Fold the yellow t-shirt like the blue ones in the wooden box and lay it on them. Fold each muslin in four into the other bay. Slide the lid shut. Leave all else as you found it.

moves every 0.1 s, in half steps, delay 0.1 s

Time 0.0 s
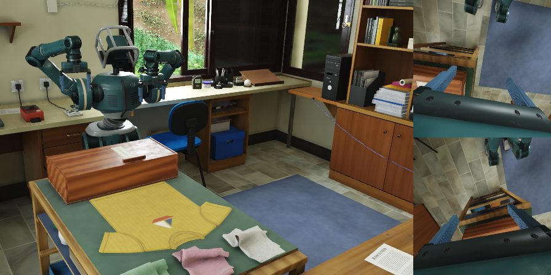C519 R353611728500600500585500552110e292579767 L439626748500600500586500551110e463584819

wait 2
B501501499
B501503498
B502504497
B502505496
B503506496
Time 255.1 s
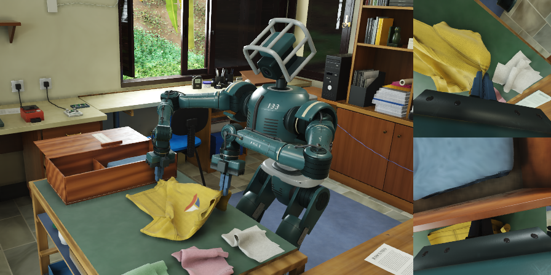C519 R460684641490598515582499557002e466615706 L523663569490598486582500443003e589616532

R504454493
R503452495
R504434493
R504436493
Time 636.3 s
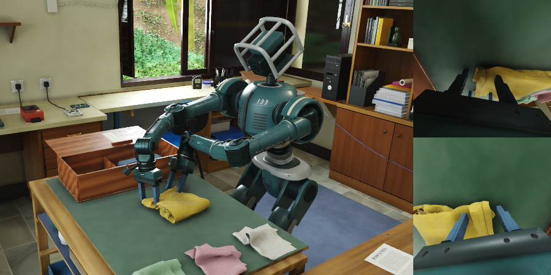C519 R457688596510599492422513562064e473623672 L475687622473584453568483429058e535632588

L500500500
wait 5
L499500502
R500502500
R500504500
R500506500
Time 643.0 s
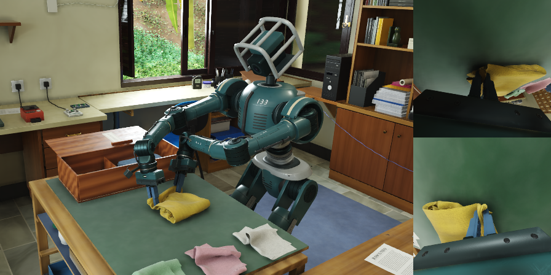C519 R462688592520597484425526560008e474625672 L479686617482581444571471436007e535631589

R501488498503500504500 L501490498502502501500
R501490498 L501490498504502502500
R503490499504500502500 L502490496504502502500
R503490499 L502490496504502502500
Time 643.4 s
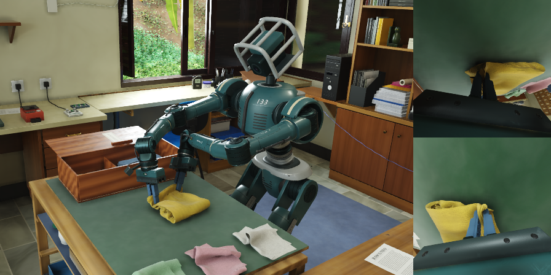C519 R462685592518597485424523561008e474624671 L479683617480581445570473434005e535630587

R501488498503500504500 L503490499504502502500
R501488498 L501490498503502504500
R501488498503500504500 L502488496503502504500
R501490498503500504500 L502488496504502502500
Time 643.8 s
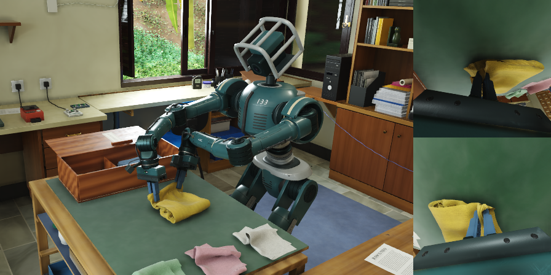C519 R463683591516598487424521561008e474622670 L480681616478582448570476433005e537629584

R501490498503500504500 L501490498504502502500
R501490498 L501492498503502504500
R501490498503500504500 L502490496504502504500
R501488498503500504500 L502490496505504503500
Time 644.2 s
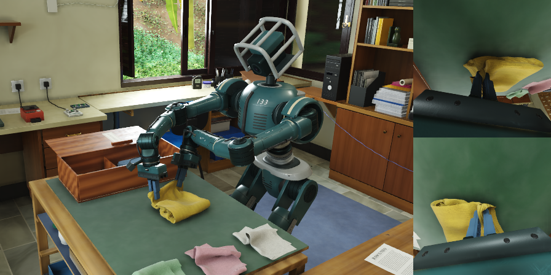C519 R463680591514598489423518562008e475620669 L480679615475583450569479431005e538628581

R504488497503500504500 L501490498504502502500e506490488
R504490497503500504500 L501490498503502504500e505490489
R503492499 L503492499503502504500e505492489
R501492498502500501500 L501494498504502502500e508500488
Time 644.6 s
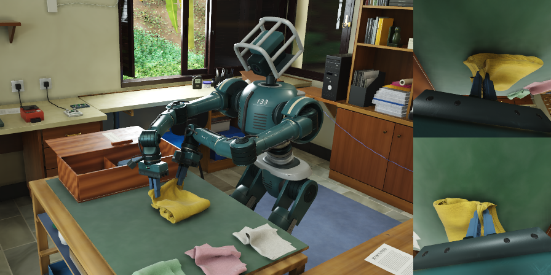C519 R463678590511599491423514562008e475619668 L481676615472584453568483429005e540626579

R501494498502500501500 L501496498e506502492
L500498500502500501500e502498496
hold
hold
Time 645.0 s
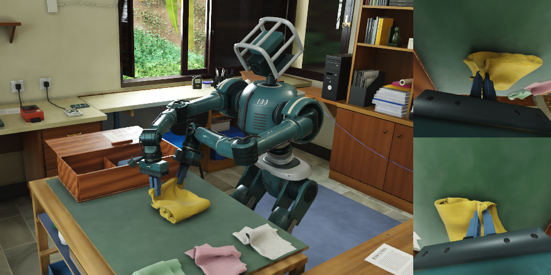C519 R463677590511599492423513562008e476618667 L481676615471585455568485428005e540626578

L500500500
hold
R500504500 L500504500
R500508500500502500500 L500508500
R500514500 L501516503
R500520500500502500500 L502522505
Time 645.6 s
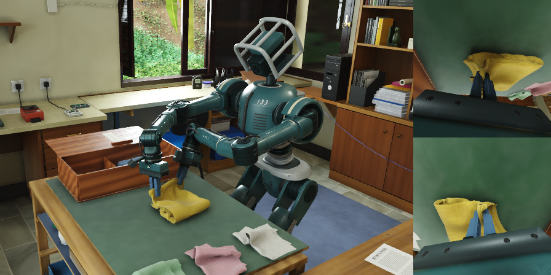C519 R463678590511599492423513563008e476619667 L481677615471585455568485428005e540627578

R500524500500504500500 L502524505
R502526501 L501524503500498500500
R503522499500502500500 L501522503
R501516498497502501500 L501518503
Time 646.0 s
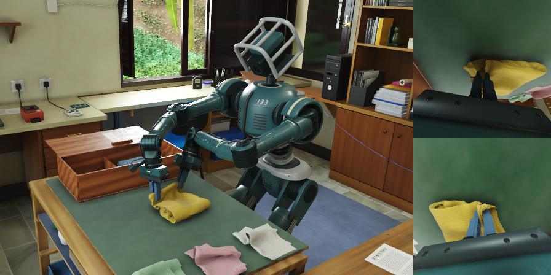C519 R464683590511599492424513564008e476622667 L481682616472585454569485429005e540630580

R500510500 L499512502
hold
hold
hold
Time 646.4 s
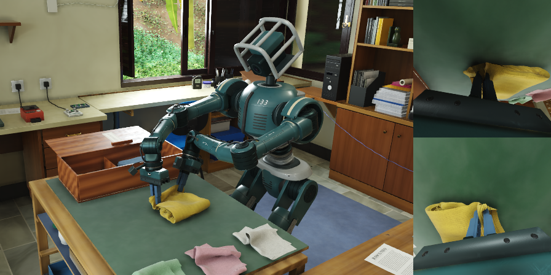C519 R464685590510599490425514565008e476623668 L481684616472585455569485429005e540631580

hold
hold
L502500501
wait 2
L500500500
hold
R500500500500500500522 L500500500500500500526
hold
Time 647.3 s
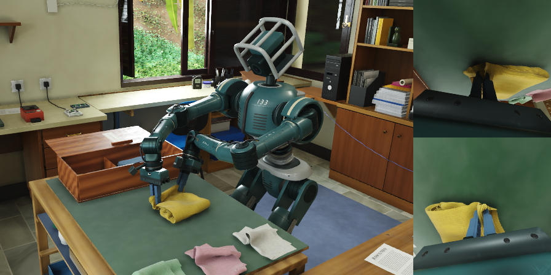C519 R464685590510599490425514565008e476623668 L481684616472585454569485429005e540631580

hold
hold
hold
hold
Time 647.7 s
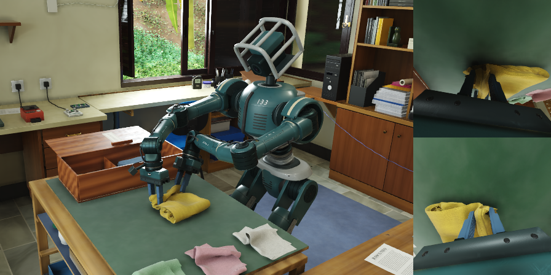C519 R464685590510599490425514565030e476623668 L481684616472585454569485429031e540631580

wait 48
R501502498
hold
hold
hold
hold
hold
hold
hold
R500498500501500498504 L500498500
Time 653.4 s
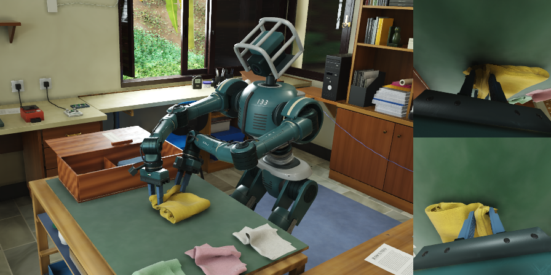C519 R464685590510599490425514565030e476623668 L481684616472585454569485429031e540631580

R499490502e498486499 L500490504501500503504
R498478504502500501505 L500478509503500504509
R498464504501502503500 L504466506504500504500
R503452499499504502504 L511456501505500503504
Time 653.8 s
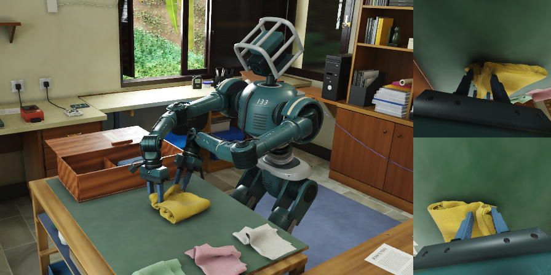C519 R464681590510599491425513565039e475619668 L481680617470585456569487429040e540630579

R512444490496506507500 L521450490508502502500
R518442482494506512503 L530450481509502500500e524470461
R522456478494508512500 L533460474508502502500e529462456
R523472476492508512500 L534474472508502502504e533462456
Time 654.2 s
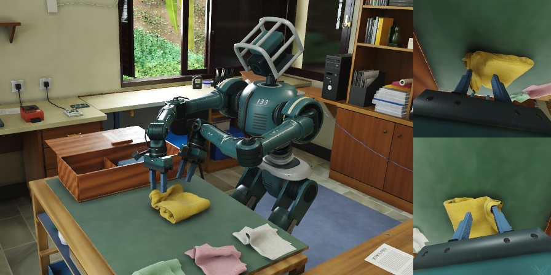C519 R466670588503599488427511568046e474614669 L486670615469587461568492427044e543626574

R528484471492506512500 L538484470509502500500
R531486469492506512503 L539486466507502499500
R536490464492506512500 L544490462507502499500
R535492462492506512500 L544494457506502501500
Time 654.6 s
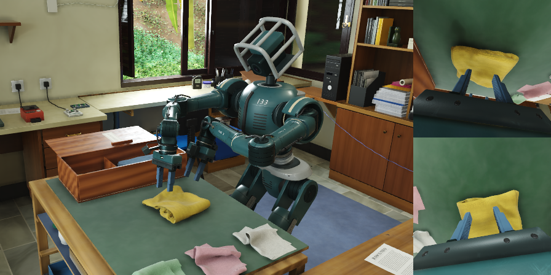C519 R472667582494598482430508571049e475612667 L494666608467588467567497426048e552621564

R536494460492506512500 L544496457506500501500
R534494463493506510500 L540496460504500500503
R528498471494504508500 L532498467503500499500e550492472
R520500479495502506500 L523500476
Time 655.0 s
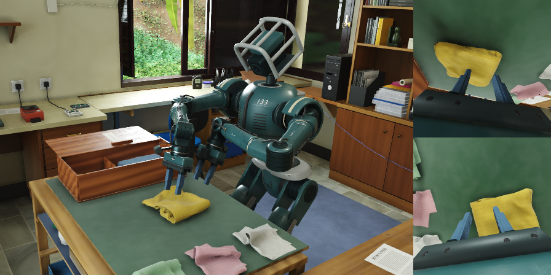C519 R480665573484596477433507574049e482610660 L504665598466590471566500425051e568620554

R511500488 L513500487
hold
hold
hold
hold
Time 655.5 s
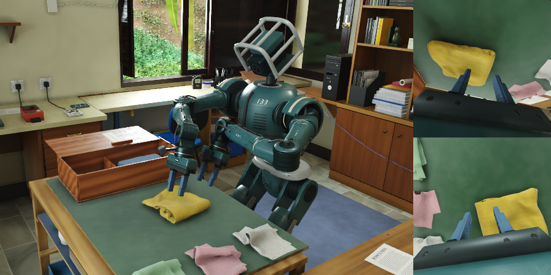C519 R482665571483595476433507574049e483610659 L506665596467590471566500425051e570620553

hold
R501508498502498501500 L501508494
R504518496504498502503 L500518487500498500500
R507528490503496504500 L500528482501494498500
R508534488503496504500 L499534479501494498500
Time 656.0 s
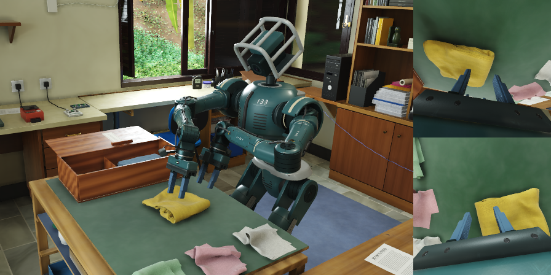C519 R483669570482596477431505573052e485612658 L506669594468590470568500427051e572622553

R507542490504496504500e522514482 L498542481500496500500
R505548494504498504500e521516486 L499548484e512518499
R504546496 L497546487500498500500
R501542498501500503500 L497540492
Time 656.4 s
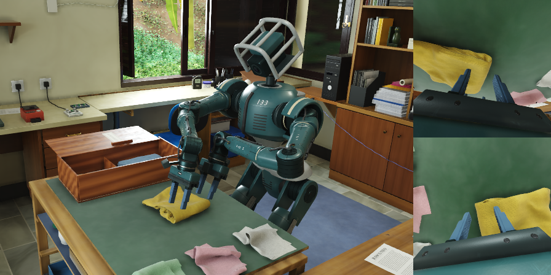C519 R484678569480596479430501572052e489616655 L505678590469590469570500428051e574625552

R501534498 L499534497
R501524498 L498524499
L500514500
R500504500
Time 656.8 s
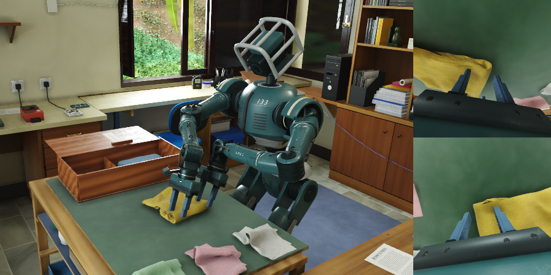C519 R484684569479596480430500572052e491619654 L505684590469590469570500428051e575628553

L500500500
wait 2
R500504500 L500502500
R500508500 L500506500
R500508500 L500508500
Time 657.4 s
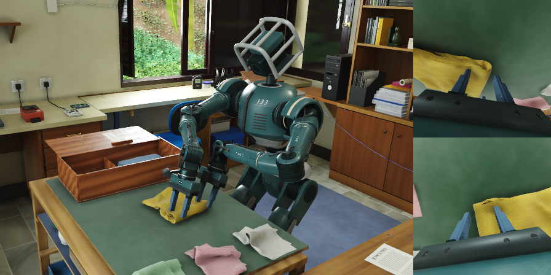C519 R484684569479596479430500572052e491619654 L505684590469590469570500428051e575628553

R500508500 L500508500
R500510500 L500508500
R500510500 L500508500
R500500500 L500500500
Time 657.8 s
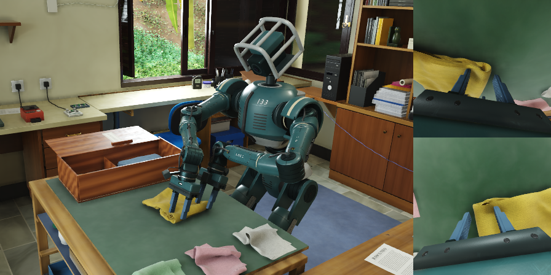C519 R484686569479596479430500572052e491620654 L505686590469590470570500428051e575629553

hold
hold
hold
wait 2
R500502500500500500492 L498500499500500500493
